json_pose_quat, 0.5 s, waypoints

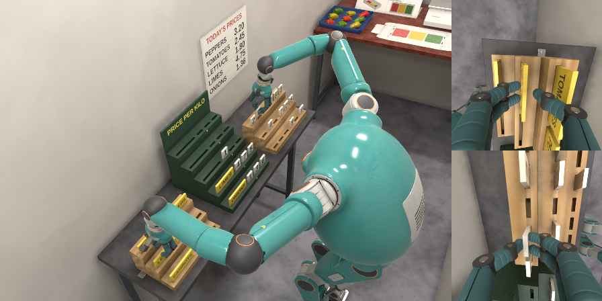R 506 -244 160, 15 0 -99, -99 0 -15, 4, tips 0 -11 145, 12 10 146, -12 9 146. L 453 526 133, 16 0 -99, 99 -1 16, 19, tips 0 19 145, 12 -17 147, -12 -17 146. Base. Camera -150 945 1191, 43 -59 -68, -85 -53 -7
{"right": {"position": [0.506, -0.244, 0.160], "rotation": [0.052, -0.704, 0.706, -0.055], "gripper": 0.004, "thumb": [0.000, -0.011, 0.145], "index": [0.012, 0.010, 0.146], "middle": [-0.012, 0.009, 0.146]}, "left": {"position": [0.453, 0.526, 0.133], "rotation": [0.056, 0.708, 0.701, 0.055], "gripper": 0.019, "thumb": [0.000, 0.019, 0.145], "index": [0.012, -0.017, 0.147], "middle": [-0.012, -0.017, 0.146]}, "base": [0.000, 0.000, 0.000]}

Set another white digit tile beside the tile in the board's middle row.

{"right": {"position": [0.506, -0.209, 0.229], "rotation": [0.042, -0.705, 0.707, -0.044], "gripper": 0.000, "thumb": [0.000, 0.000, 0.140], "index": [0.012, 0.001, 0.143], "middle": [-0.012, 0.000, 0.143]}, "left": {"index": [0.012, -0.018, 0.147]}}
